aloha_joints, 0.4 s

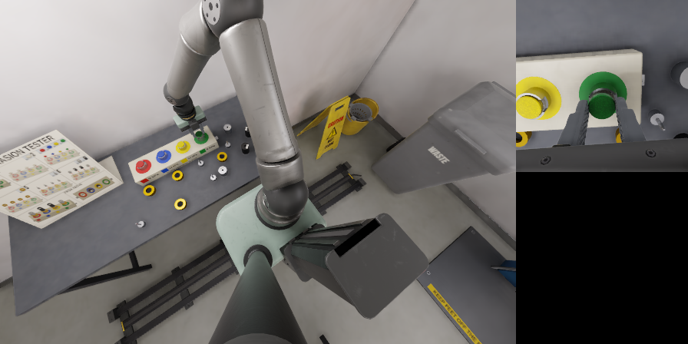R joints 12 40 32 112 -33 38 40, 505 108 100, 0 0 -100, 1 -100 0, 31. Torso joints 534. Base. Camera -19 120 754, 31 -20 -93, -53 -85 0
[0.212, 0.698, 0.554, 1.951, -0.582, 0.656, 0.706, 0.28, 0.534, 0.000, 0.000, 0.000]

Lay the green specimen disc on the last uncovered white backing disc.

[0.204, 0.713, 0.539, 1.953, -0.595, 0.638, 0.712, 0.25, 0.534, 0.000, 0.000, 0.000]
